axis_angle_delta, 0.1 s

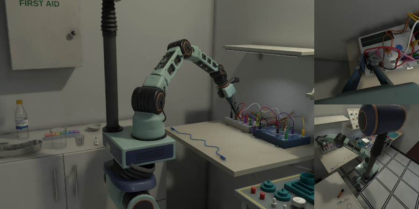R 730 323 85, 54 2 -84, 0 -100 -3, 11. Base. Camera -482 -1178 555, 41 88 -23, 91 -42 0

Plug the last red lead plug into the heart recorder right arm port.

position: 0.0 0.1 -0.2; rotation: -0.56 0.78 0.28 0.1; gripper: 0.0
base: 0.0 0.0 0.0
